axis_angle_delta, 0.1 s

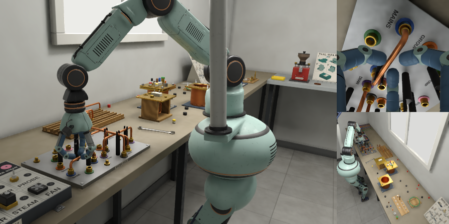R 265 480 901, -5 0 -100, 100 0 -5, 19, tips 0 -18 133, 15 9 132, -15 9 133. Base. Camera -363 1100 1306, 45 -85 -28, -88 -48 5

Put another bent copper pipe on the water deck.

position: 0.8 -0.9 2.9; rotation: 0.85 -0.48 -0.22 0.1; gripper: 1.9; thumb: 0.0 0.1 -0.1; index: 0.0 0.0 0.0; middle: 0.0 0.0 0.0
